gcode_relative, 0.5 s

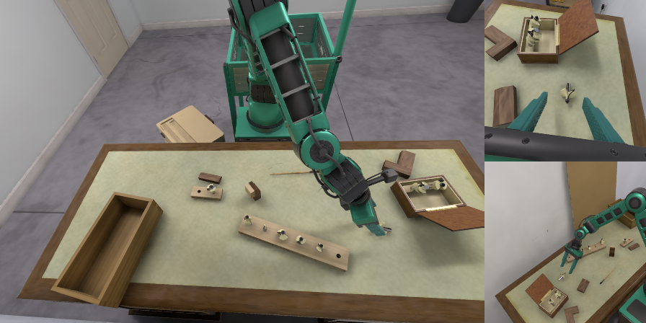R 764 250 77, 0 57 -82, 100 -1 0, 75. Camera 1046 -73 726, -60 -9 -79, -5 100 -8

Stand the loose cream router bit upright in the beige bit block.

G91 G1 X5.8 Y21.1 Z-34.2 A0.3 B-0.2 C0.5 S63.0
